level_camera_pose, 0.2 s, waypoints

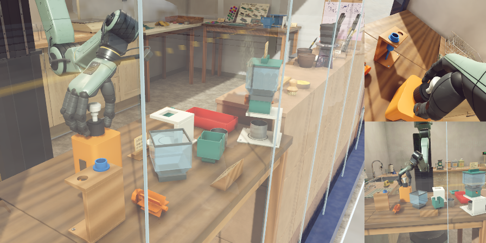R -215 343 831, 0 100 0, -64 0 -77, 51, tips 19 21 149, 27 91 150, 5 92 150, -16 92 146. Camera 490, 0 37 93, 100 -1 0
R446586458500600500436500423051t500500500i500500500m500500500r500500500

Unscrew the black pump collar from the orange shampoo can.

R446586458500600500436500423048t500503500i500498500m500497500r500497500
